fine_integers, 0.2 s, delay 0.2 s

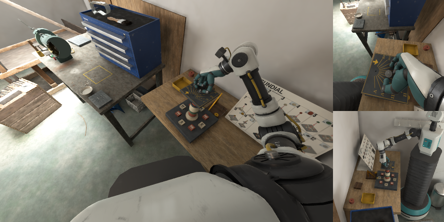R 411 -278 268, -36 41 -84, 93 23 -28, 24, tips 17 20 107, 17 74 107, 6 44 71, -10 39 61, -22 40 56. Base. Camera 61 -23 679, 55 -14 -82, -25 -97 0
41098,-27791,26778,-16586,-19693,-1155,2362,1700,2014,10667,1673,7372,10744,611,4380,7052,-958,3947,6131,-2186,3962,5570,0,0,0

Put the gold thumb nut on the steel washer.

41550,-29552,30181,-16481,-20569,-956,2355,1689,2004,10646,1573,7372,10744,611,4341,7422,-960,4000,6523,-2186,3962,5770,3,2,-1
